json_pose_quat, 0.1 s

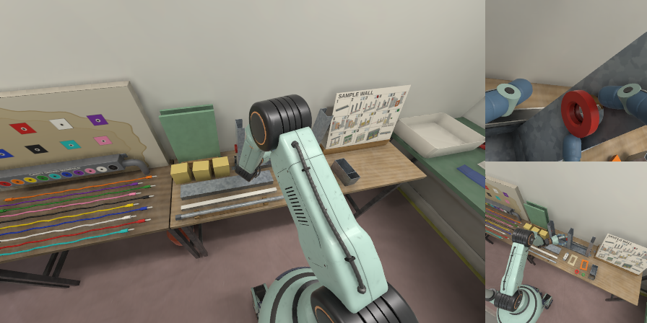R 627 -70 151, 72 -64 -25, -60 -77 23, 61, tips 0 -41 146, 30 23 145, -29 23 145. Base. Head -12 50. Camera 45 194 759, 63 -13 -77, -21 -98 0
{"arm": {"position": [0.627, -0.070, 0.151], "rotation": [0.284, 0.767, -0.191, 0.543], "gripper": 0.061, "thumb": [0.000, -0.041, 0.146], "index": [0.030, 0.023, 0.145], "middle": [-0.029, 0.023, 0.145]}, "base": [0.000, 0.000, 0.000], "head": [-0.208, 0.874]}

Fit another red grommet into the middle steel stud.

{"arm": {"position": [0.595, -0.066, 0.154], "rotation": [0.257, 0.765, -0.208, 0.553], "gripper": 0.067, "index": [0.036, 0.021, 0.146], "middle": [-0.036, 0.021, 0.146]}}
